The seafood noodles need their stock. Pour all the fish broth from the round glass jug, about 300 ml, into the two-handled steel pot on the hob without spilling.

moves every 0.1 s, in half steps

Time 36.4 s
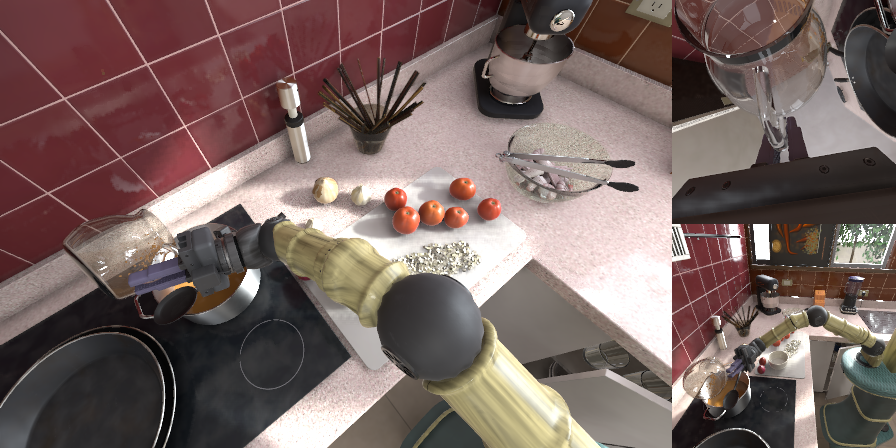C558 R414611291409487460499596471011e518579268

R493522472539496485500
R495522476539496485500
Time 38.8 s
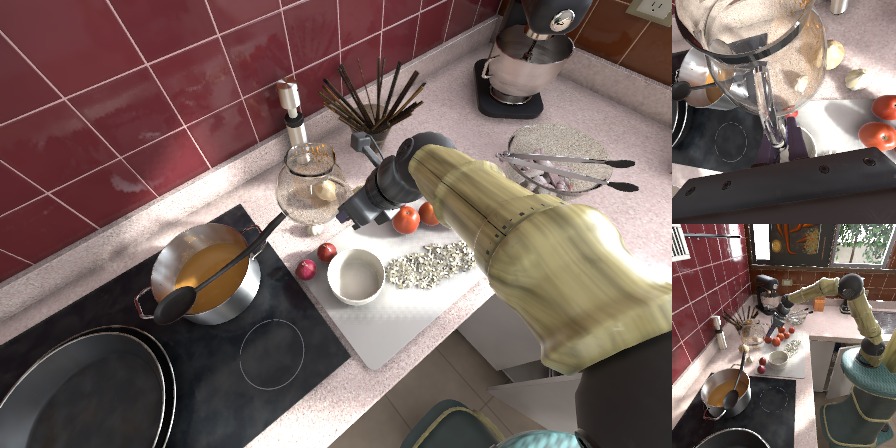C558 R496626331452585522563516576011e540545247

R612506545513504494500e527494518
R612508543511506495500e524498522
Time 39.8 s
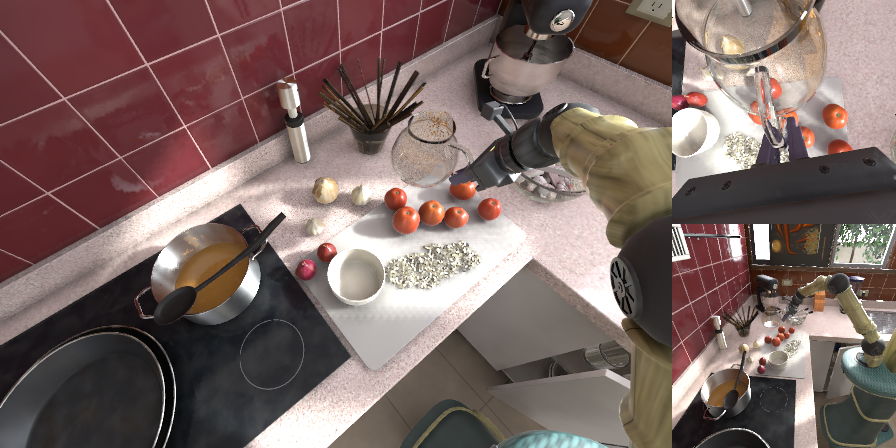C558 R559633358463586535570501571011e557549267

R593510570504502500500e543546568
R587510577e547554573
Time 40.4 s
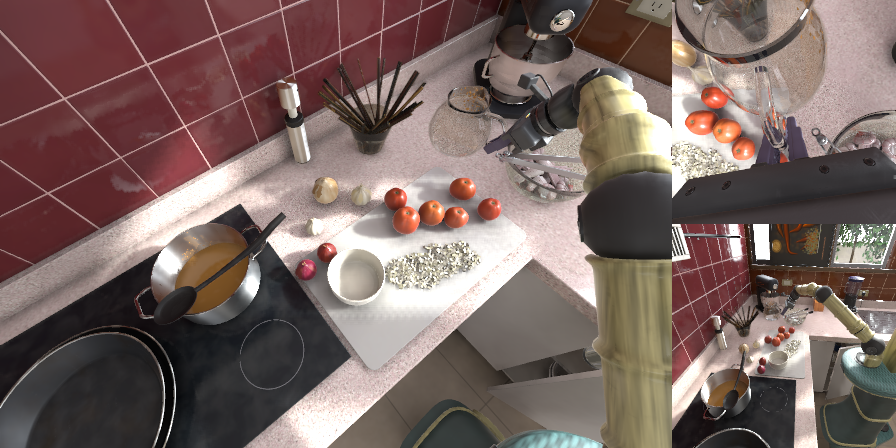C558 R584640386463586535569500572011e574572292

R502560581
R463574565504498500500
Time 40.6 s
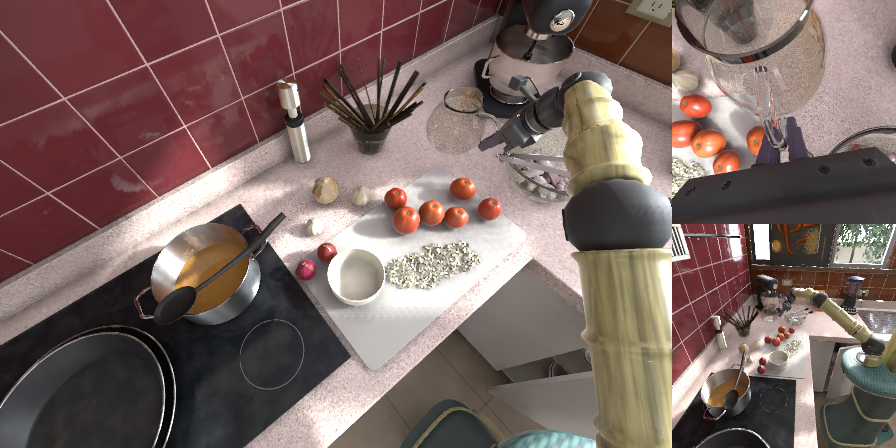C558 R583646392463586535570501572011e578583299

R440580550
R434578539
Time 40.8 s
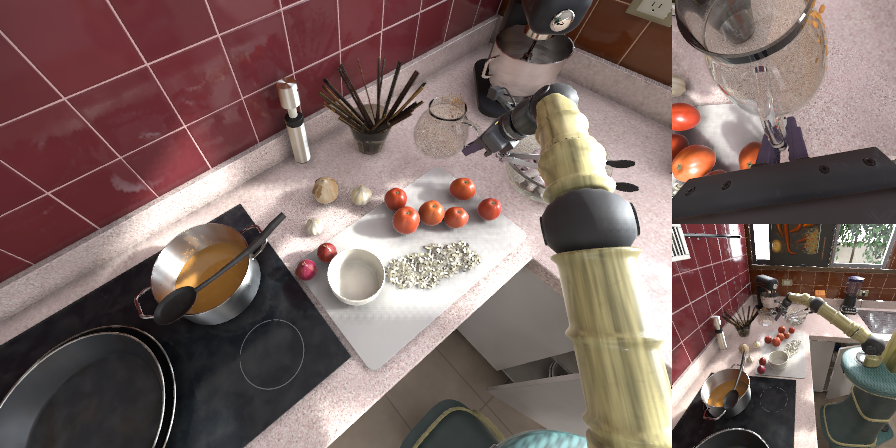C558 R576657399463586535569500572011e577592302

R442570535504500503500
R456556528
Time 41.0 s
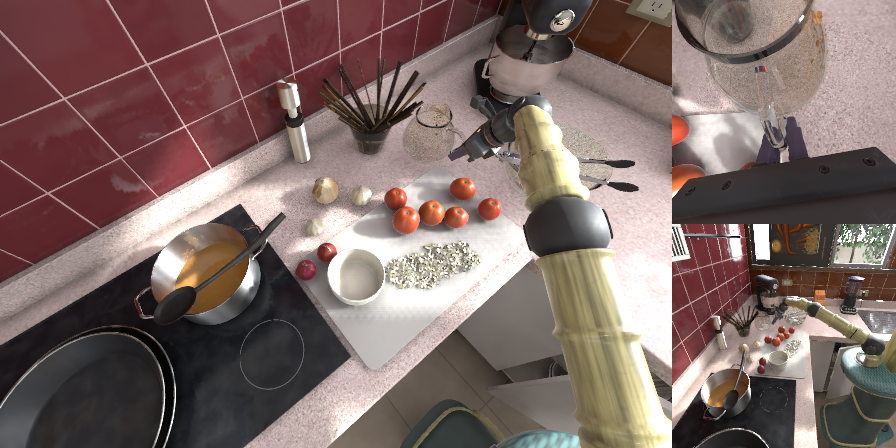C558 R571664402463586535569500572011e576600305

R470542521
R481524516
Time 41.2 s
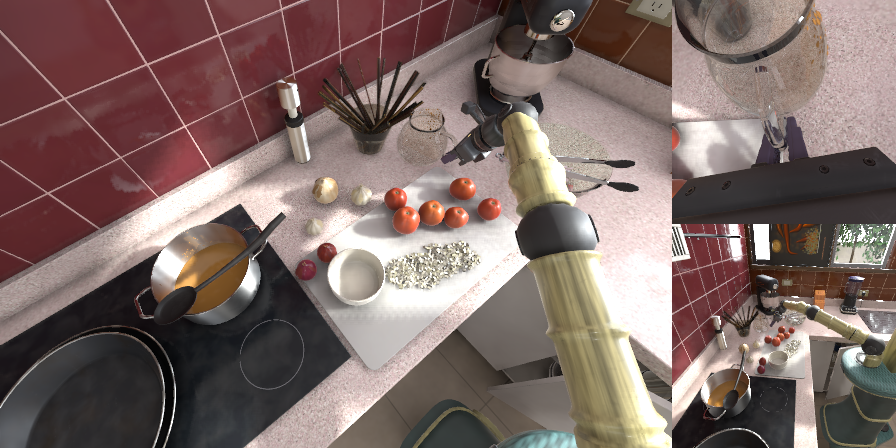C558 R567670404463586536569500572011e577606306

R489512510
R494502505
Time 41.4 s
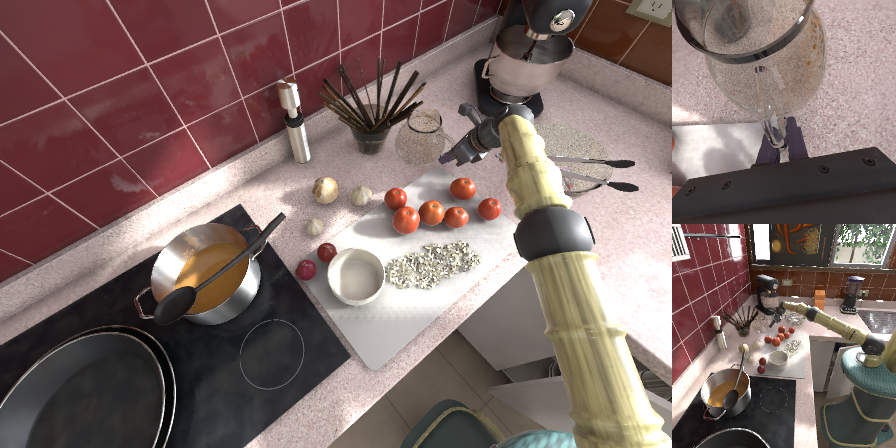C558 R567671405463585536569500572011e577609307

hold
hold
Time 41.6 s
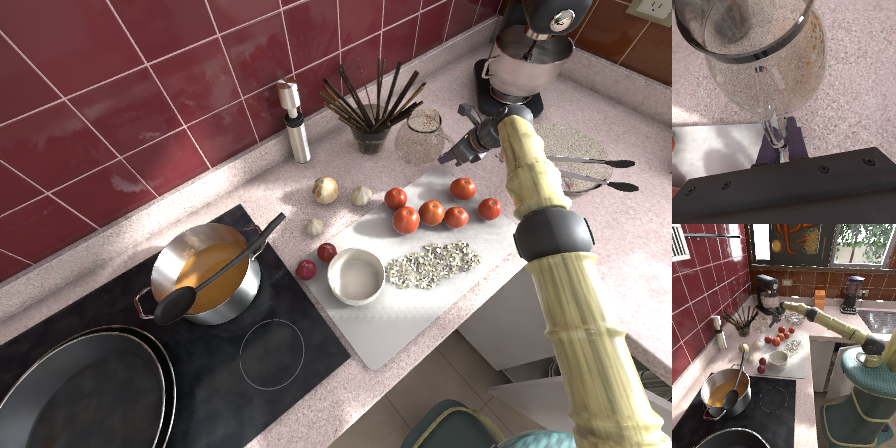C558 R566671405462585536569500572011e577610307

hold
R500500500499500498533
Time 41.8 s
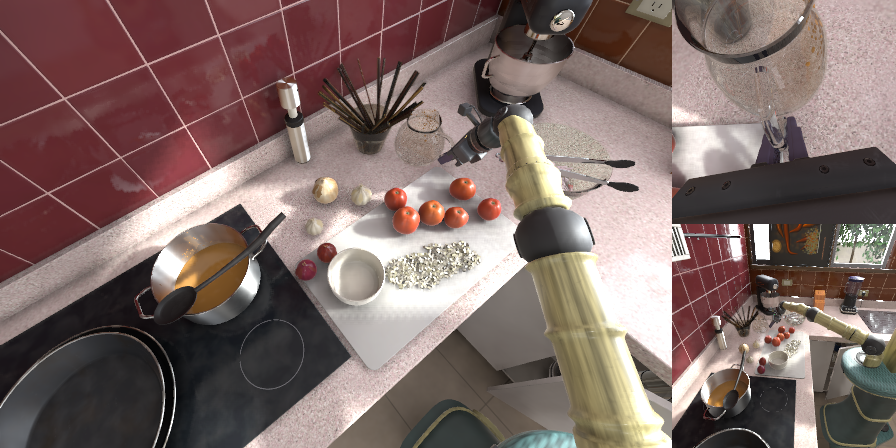C558 R566671405463585536569500572015e577610307

hold
hold
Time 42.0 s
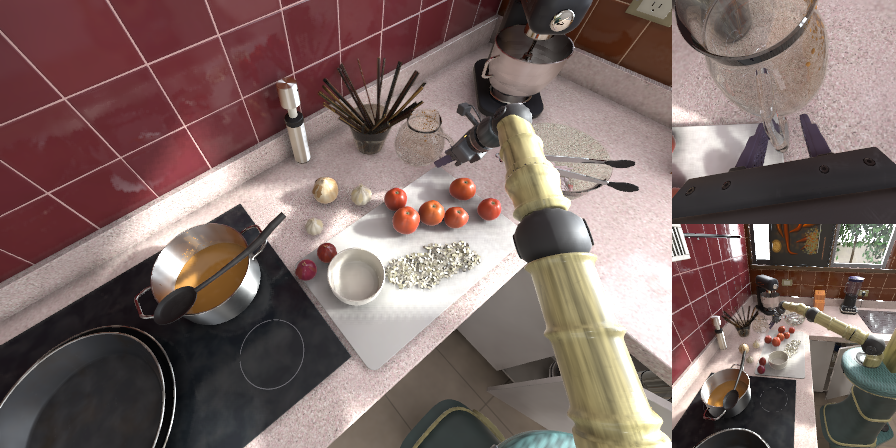C558 R566671405463586536569499572044e578610307

hold
R501494497
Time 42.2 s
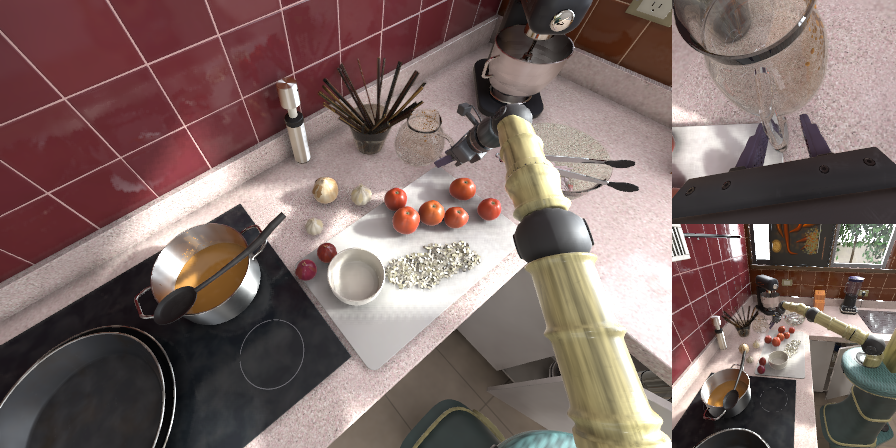C558 R566671405463586536569499572044e578610307

R504488494
R512472488
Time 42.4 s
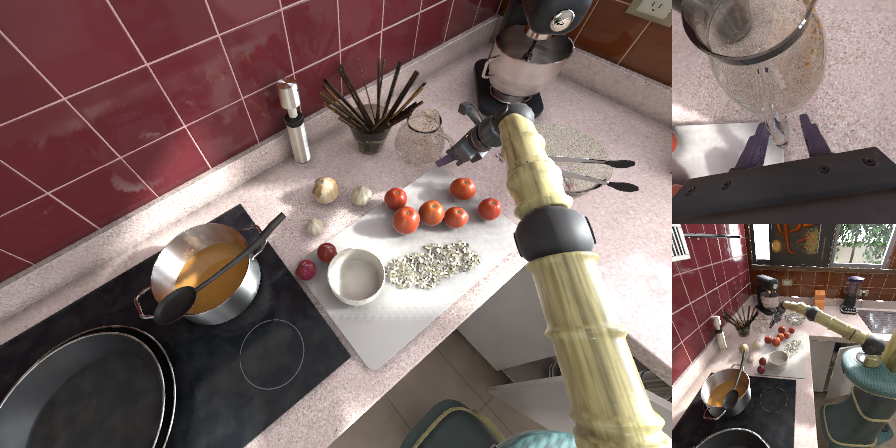C558 R567669404463586536569499572044e577608307

R520454481
R525436474502500504500
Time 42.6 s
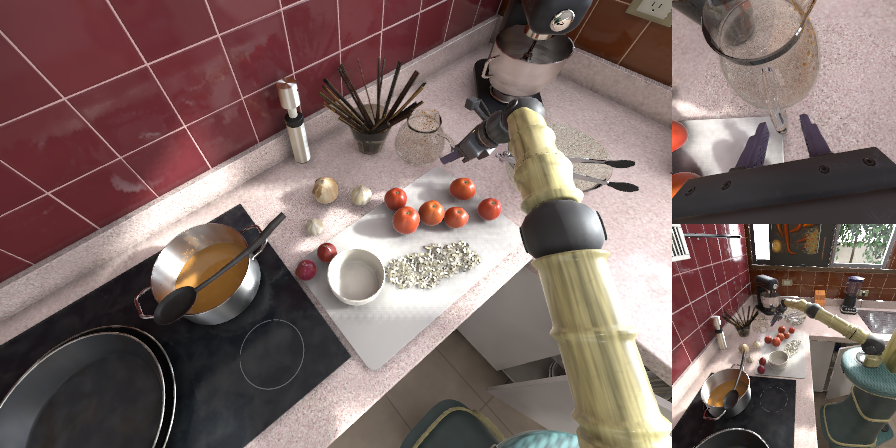C558 R570663402463586536569499572044e576603305

R530420470506500508500
R531418472510500511500e504418471
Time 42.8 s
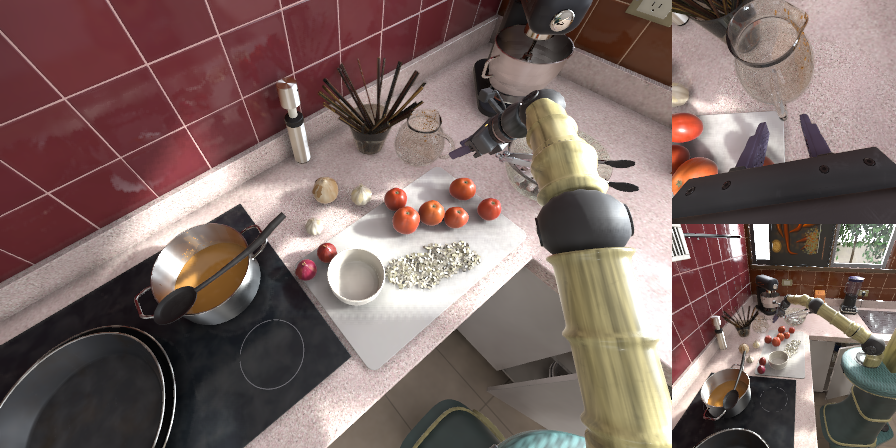C558 R572657400461584538569500572044e576593303

R524428477513500513500e506432472
R514448484513500513500
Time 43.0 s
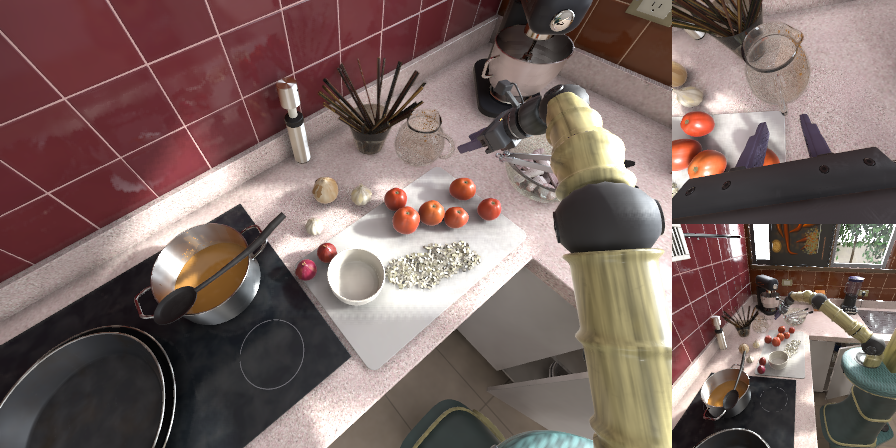C558 R575647397456578543569499572044e577585299

R509466491510500511500
R504482496
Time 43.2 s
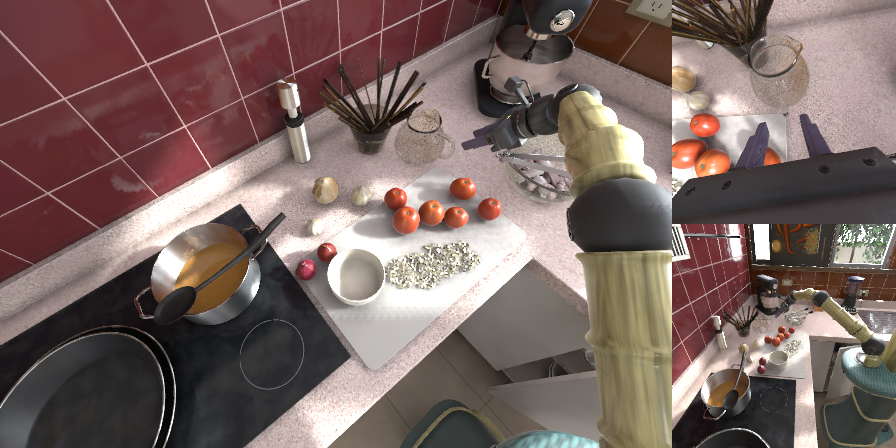C558 R576644396453576546569500572044e578581297

R502494499
R500498500500498500500
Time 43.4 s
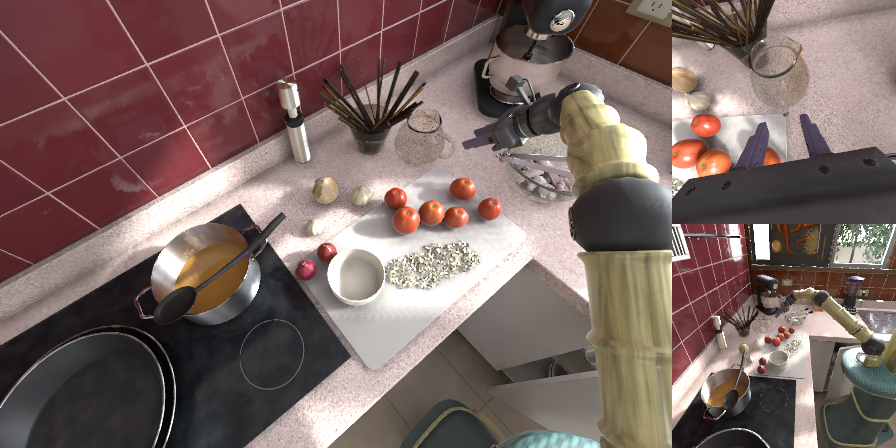C558 R576644396453576545569500572044e578580297

R500500500
hold
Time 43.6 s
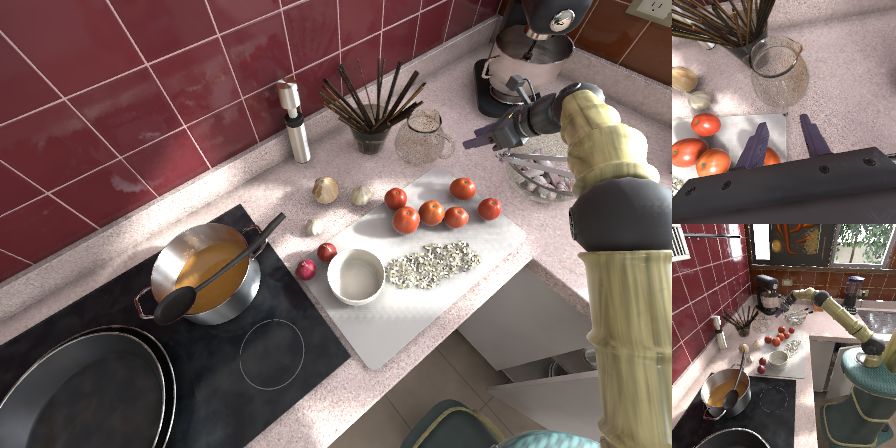C558 R576644396452575545569500573044e579581297

hold
hold
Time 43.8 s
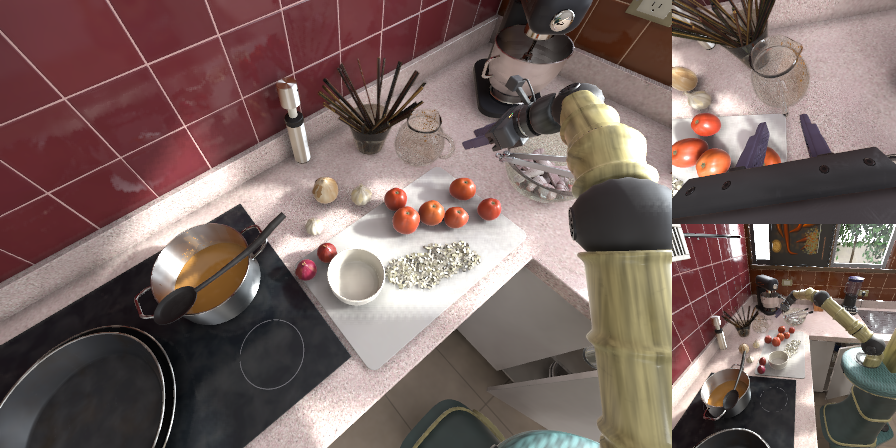C558 R576644396452575545569500573044e579581297

R498500501
R498502501
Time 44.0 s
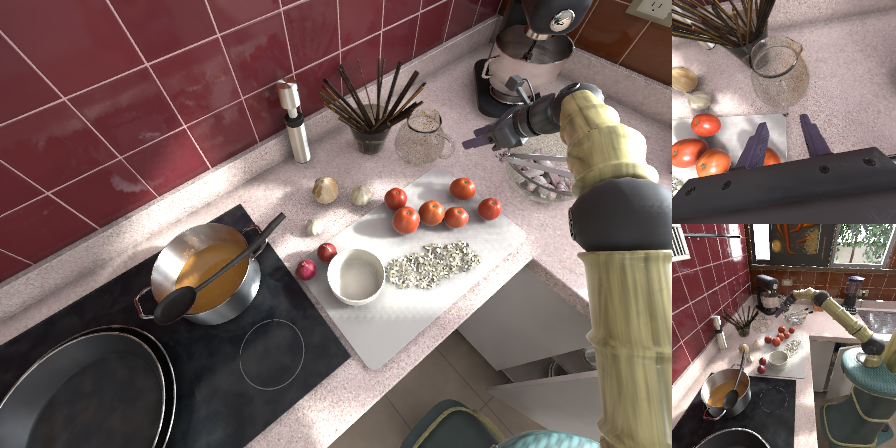C558 R576644396452576545569500573044e579581297

hold
hold
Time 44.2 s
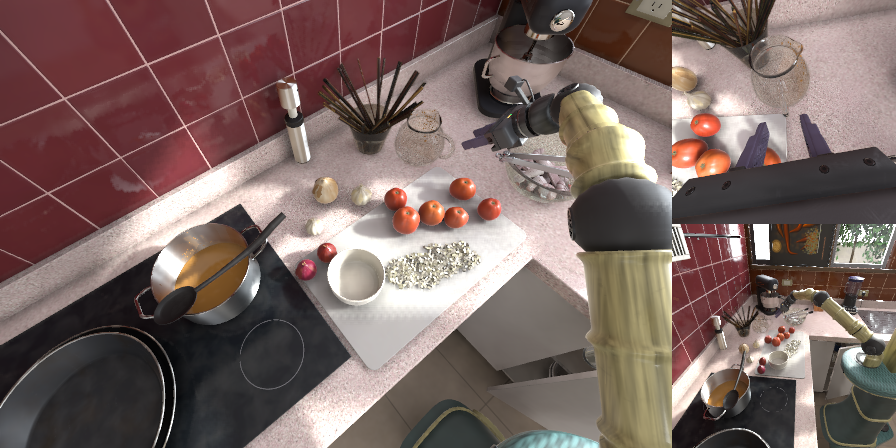C558 R576644396452576545569500573044e579581298

hold
hold
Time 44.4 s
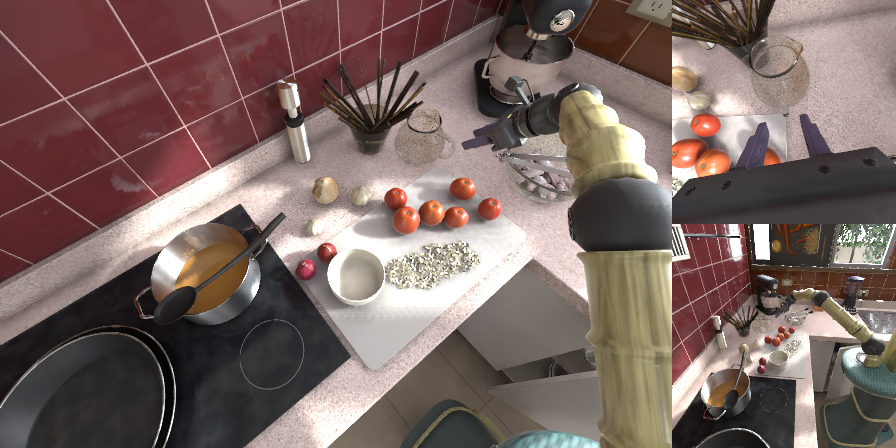C558 R576644396452576545569500573044e579581298

hold
hold
